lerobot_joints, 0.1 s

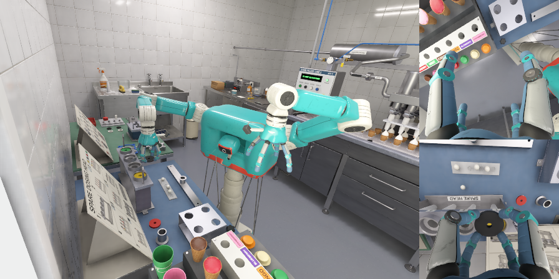R joints 95 57 -75 97 103 -91 34, 479 -204 250, 1 1 -100, 90 43 1, 48, tips 0 -30 123, 31 0 123, 0 31 123, -31 0 122. L joints 137 81 -107 102 -53 98 -47, 391 322 418, 0 0 -100, 0 -100 0, 126, tips 0 73 123, 73 0 123, 0 -73 123, -73 0 123. Torso joints 400. Base. Camera 1000 534 736, -73 -55 -39, -63 77 8
{"right_j1.pos": 94.7, "right_j2.pos": 57.5, "right_j3.pos": -74.5, "right_j4.pos": 97.0, "right_j5.pos": 103.0, "right_j6.pos": -91.3, "right_j7.pos": 34.2, "right_grip.pos": 38, "right_thumb_x.pos": 0.0, "right_thumb_y.pos": -30.4, "right_thumb_z.pos": 122.8, "right_index_x.pos": 30.9, "right_index_y.pos": 0.0, "right_index_z.pos": 122.8, "right_middle_x.pos": 0.0, "right_middle_y.pos": 30.9, "right_middle_z.pos": 123.0, "right_ring_x.pos": -30.5, "right_ring_y.pos": 0.0, "right_ring_z.pos": 122.5, "left_j1.pos": 137.4, "left_j2.pos": 81.4, "left_j3.pos": -107.0, "left_j4.pos": 101.5, "left_j5.pos": -52.5, "left_j6.pos": 98.4, "left_j7.pos": -47.4, "left_grip.pos": 100, "left_thumb_x.pos": 0.0, "left_thumb_y.pos": 72.7, "left_thumb_z.pos": 123.1, "left_index_x.pos": 72.8, "left_index_y.pos": 0.0, "left_index_z.pos": 123.1, "left_middle_x.pos": 0.0, "left_middle_y.pos": -72.8, "left_middle_z.pos": 123.1, "left_ring_x.pos": -72.8, "left_ring_y.pos": 0.0, "left_ring_z.pos": 123.1, "t1.pos": 400.0, "forward.pos": 0.0, "left.pos": 0.0, "turn_left.pos": 0.0}

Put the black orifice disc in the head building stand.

{"right_j1.pos": 94.2, "right_j2.pos": 62.3, "right_j3.pos": -73.3, "right_j4.pos": 93.4, "right_j5.pos": 103.5, "right_j6.pos": -94.2, "right_j7.pos": 26.3, "right_grip.pos": 26, "right_thumb_x.pos": 0.0, "right_thumb_y.pos": -25.1, "right_thumb_z.pos": 122.1, "right_index_x.pos": 23.2, "right_index_y.pos": 0.0, "right_index_z.pos": 121.0, "right_middle_x.pos": 0.0, "right_middle_y.pos": 23.6, "right_middle_z.pos": 121.1, "right_ring_x.pos": -24.5, "right_ring_y.pos": 0.0, "right_ring_z.pos": 120.9, "left_j1.pos": 137.4, "left_j2.pos": 81.3, "left_j3.pos": -107.0, "left_j4.pos": 101.5, "left_j5.pos": -52.5, "left_j6.pos": 98.4, "left_j7.pos": -47.4, "left_grip.pos": 100, "left_thumb_x.pos": 0.0, "left_thumb_y.pos": 72.7, "left_thumb_z.pos": 123.1, "left_index_x.pos": 72.8, "left_index_y.pos": 0.0, "left_index_z.pos": 123.1, "left_middle_x.pos": 0.0, "left_middle_y.pos": -72.8, "left_middle_z.pos": 123.1, "left_ring_x.pos": -72.8, "left_ring_y.pos": 0.0, "left_ring_z.pos": 123.1, "t1.pos": 400.0, "forward.pos": -0.2, "left.pos": 0.0, "turn_left.pos": 0.0}
